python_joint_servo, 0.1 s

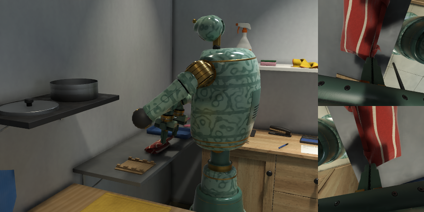R joints 48 29 -84 125 80 -122 42, 298 -85 79, 16 -2 -99, 99 0 16, 2. L joints 52 27 -88 124 81 -118 43, 295 69 82, 15 -1 -99, -99 0 -15, 2. Torso joints 419. Base. Camera -454 1641 652, 43 -88 -21, -90 -44 0
right.servo_j([0.839, 0.513, -1.472, 2.183, 1.396, -2.128, 0.726])
right.gripper.move(0.002)
left.servo_j([0.901, 0.477, -1.529, 2.168, 1.405, -2.068, 0.751])
left.gripper.move(0.002)
torso.move(0.419)
base.move(0.000, 0.000, 0.000)

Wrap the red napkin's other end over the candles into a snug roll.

right.servo_j([0.759, 0.514, -1.511, 2.150, 1.244, -2.056, 0.683])
right.gripper.move(0.000)
left.servo_j([0.817, 0.486, -1.567, 2.141, 1.251, -1.992, 0.706])
left.gripper.move(0.000)
